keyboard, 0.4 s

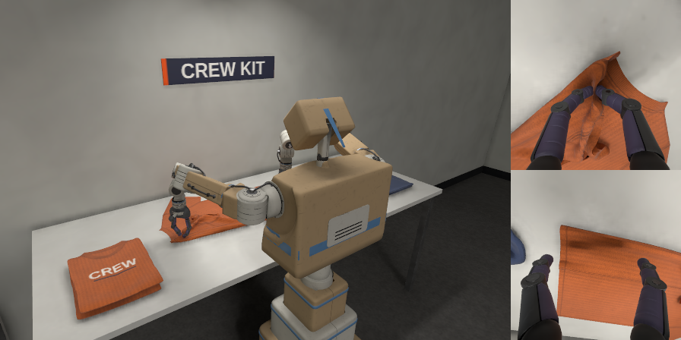R 156 732 1478, 1 100 0, -73 0 -68, 126, tips 0 -75 146, 0 74 147. L -326 811 1225, 0 100 0, -98 0 20, 0, tips 0 6 147, 0 -10 148. Base. Camera 1633, 0 37 93, 100 -1 0

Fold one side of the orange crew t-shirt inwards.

L> d2 s1 thumb 0 -4 -3 index 0 5 -6
